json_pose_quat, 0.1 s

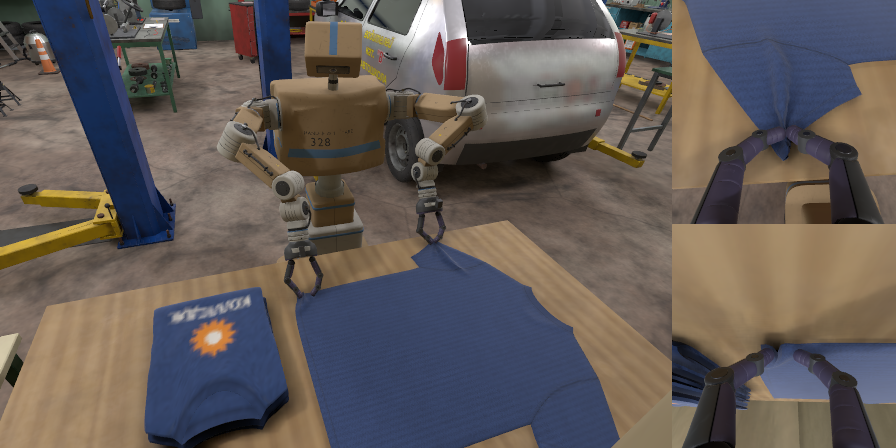R 620 -228 796, 58 0 -82, 0 100 0, 21, tips 0 -19 146, 0 19 147. L 492 235 794, 57 0 -82, 0 -100 0, 0, tips 0 10 143, 0 -5 142. Base. Camera 1350 -357 1574, -78 22 -59, 26 96 2
{"right": {"position": [0.620, -0.228, 0.796], "rotation": [0.303, 0.001, 0.953, 0.000], "gripper": 0.021, "thumb": [0.000, -0.019, 0.146], "index": [0.000, 0.019, 0.147]}, "left": {"position": [0.492, 0.235, 0.794], "rotation": [0.001, 0.953, 0.002, 0.302], "gripper": 0.000, "thumb": [0.000, 0.010, 0.143], "index": [0.000, -0.005, 0.142]}, "base": [0.000, 0.000, 0.000]}

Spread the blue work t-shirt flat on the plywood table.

{"right": {"position": [0.620, -0.225, 0.794], "rotation": [0.301, 0.001, 0.954, 0.000], "gripper": 0.011, "thumb": [0.000, -0.014, 0.146], "index": [0.000, 0.013, 0.147]}, "left": {"position": [0.492, 0.235, 0.793], "rotation": [0.000, 0.954, 0.002, 0.301], "thumb": [0.000, -0.012, 0.131], "index": [0.000, 0.023, 0.124]}}
